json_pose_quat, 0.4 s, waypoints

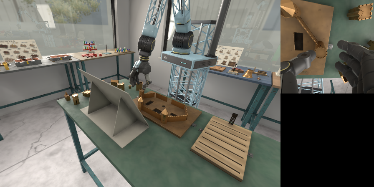R 527 100 123, 6 -13 -99, 36 -92 14, 56, tips 0 -40 176, 30 32 178, 0 40 178, -30 32 178. Base. Camera 948 794 483, -46 -75 -47, -86 51 3
{"arm": {"position": [0.527, 0.100, 0.123], "rotation": [0.070, 0.980, 0.187, 0.020], "gripper": 0.056, "thumb": [0.000, -0.040, 0.176], "index": [0.030, 0.032, 0.178], "middle": [0.000, 0.040, 0.178], "ring": [-0.030, 0.032, 0.178]}, "base": [0.000, 0.000, 0.000]}

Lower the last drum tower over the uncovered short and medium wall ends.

{"arm": {"position": [0.625, 0.037, 0.130], "rotation": [0.048, 0.973, 0.226, 0.010], "gripper": 0.078, "thumb": [0.000, -0.050, 0.175], "index": [0.030, 0.048, 0.178], "middle": [0.000, 0.051, 0.179], "ring": [-0.030, 0.048, 0.178]}}
